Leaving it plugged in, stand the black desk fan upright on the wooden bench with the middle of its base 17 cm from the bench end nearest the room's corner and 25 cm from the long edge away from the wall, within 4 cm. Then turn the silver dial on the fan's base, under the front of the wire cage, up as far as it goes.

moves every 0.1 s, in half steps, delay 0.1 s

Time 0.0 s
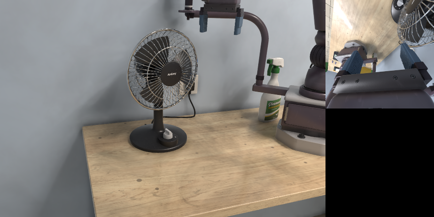C520 R543525486500600500411500546094e617472499

hold
R498502499
R494514494498504499500
R485534482494512500500
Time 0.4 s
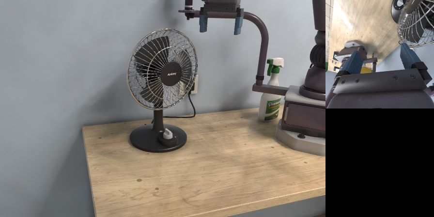C520 R543526485500600500412500547094e616472499

R477556469492520499500
R472578458490526499500e463516474
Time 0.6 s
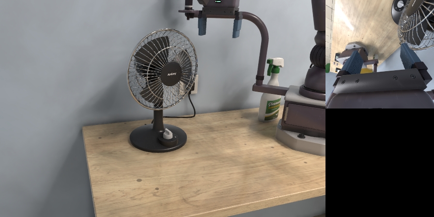C520 R541530483500600497414502552094e613473498

R469600451490534499500e454522462
R468616446492544499500e450530455
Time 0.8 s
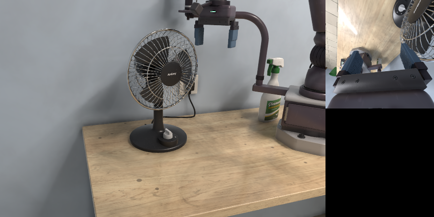C520 R538540478501600493420504560094e608476494

R470630447494552500500e449536446
R475642451495558502500e451544436
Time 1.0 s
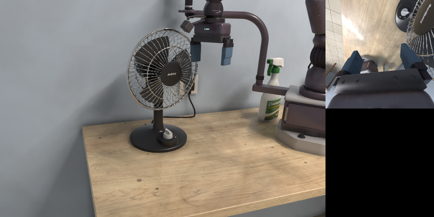C520 R534553472500600491432507573094e602480488

R480650461499566508500e457552425
R485648478506570513500e466560416
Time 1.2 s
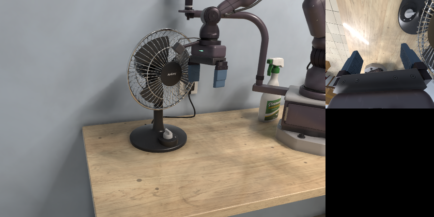C520 R532569467496599490450507587094e597485480

R487640495510570519500e477566411
R487624512513570528500e490570409
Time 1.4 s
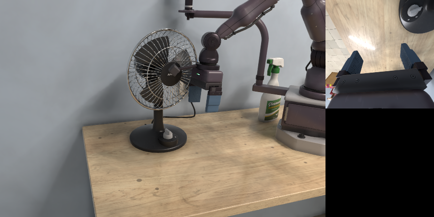C520 R530585465489599495475502597094e594493471

R487604529516566538500e502572410
R485578543519560543500e513574416
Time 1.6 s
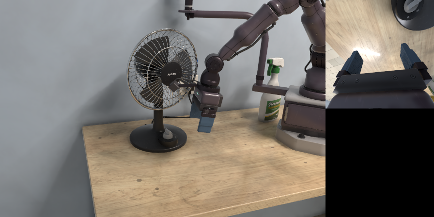C520 R529595466481598502494497600094e594497466

R480550550517552548500e521572423
R477524547513542552500
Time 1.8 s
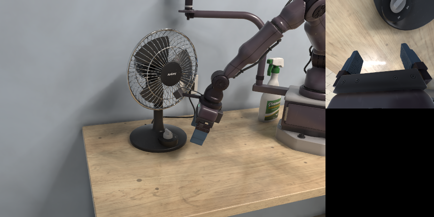C520 R527605472465592518523490597094e596508452

R478504543512532551500
R481490536509524546500
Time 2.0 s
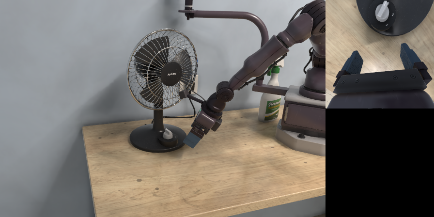C520 R524607477451582528539492592094e599515446

R482484526507516539500
R486484516504510529500
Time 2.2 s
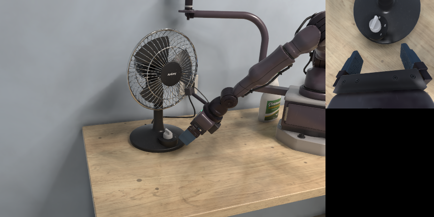C520 R523606480443575534545495589094e601517444

R492488510504506518500
R498494506
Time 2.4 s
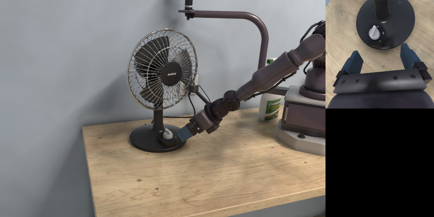C520 R521604482435566538550500587094e604522440

R499498502501500503500
hold
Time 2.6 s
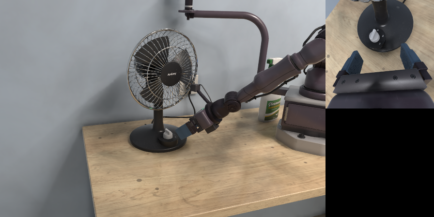C520 R521603483434564539550500586094e604523440

hold
R501504520502486501497
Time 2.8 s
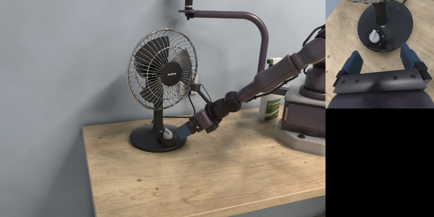C520 R521603483434564539550500586094e604523440

R503504539502470505494
R502498541501462509500
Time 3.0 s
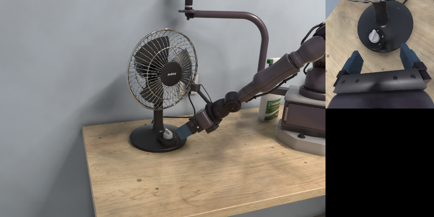C520 R521604486431563535544499590088e595513450

R500498536501462509496
R499502538502462507500
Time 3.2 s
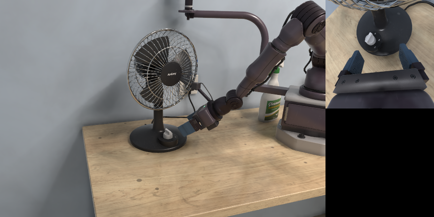C520 R521604490424560525531500595084e588509460

R499502538502462507497
R500502536501462509500e460508552
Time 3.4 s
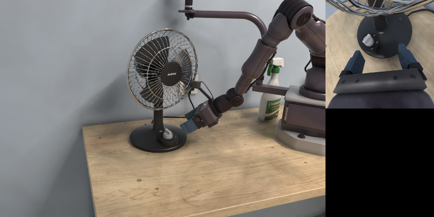C520 R521604495420558514517500598081e583508467

R497500533501462509497
R493500531501464509500
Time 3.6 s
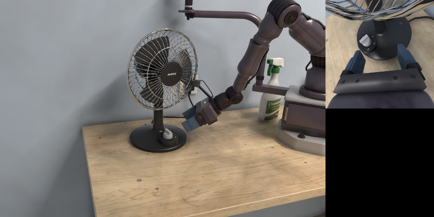C520 R521604498417555503503500600078e579509472

R489500530499464510496
R486500527499464510500
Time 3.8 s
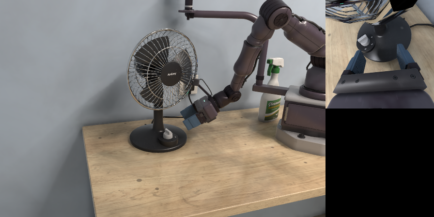C520 R520604502415552491490500599074e575511478

R482498521499464510497
R474496514497464509500
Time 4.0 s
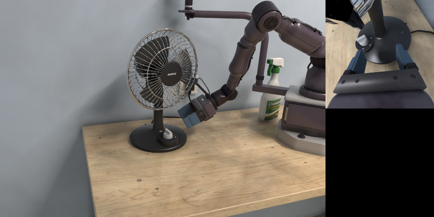C520 R518604504415549479476500597071e572514483

R465494509497464509497
R458494504497464509500
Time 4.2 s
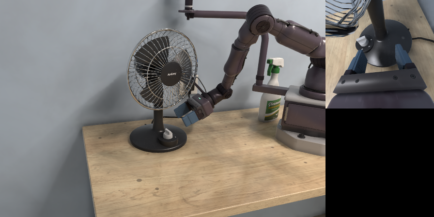C520 R516603506416546470467500594071e571516485

R452494498494464511496
R446494491492464510500
